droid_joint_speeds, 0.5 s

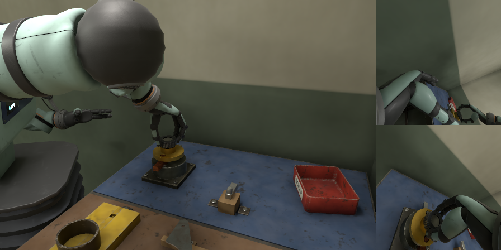R joints 99 50 -90 129 73 -80 112, 422 -30 99, 0 0 -100, 92 38 0, 34, tips 12 15 104, 20 63 105, 4 62 105. L joints -58 8 -1 141 -54 39 158, 220 211 104, 55 -78 31, -83 -49 24, 81, tips 13 10 103, 18 -89 104, 3 -90 105. Torso joints 233. Camera 362 -676 394, 16 92 -37, 98 -18 -3

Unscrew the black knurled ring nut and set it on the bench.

[-0.20, 0.20, 0.14, -0.44, 1.09, 1.10, -3.40, 0.75, -0.002, -0.013, 0.005, 0.002, 0.005, 0.002, 0.000, 0.007, 0.004, 0.00, 0.00, 0.00, -0.01, 0.00, 0.01, -0.01, 0.00, 0.000, 0.000, 0.000, 0.000, 0.000, 0.000, 0.000, 0.000, 0.000, 0.003]
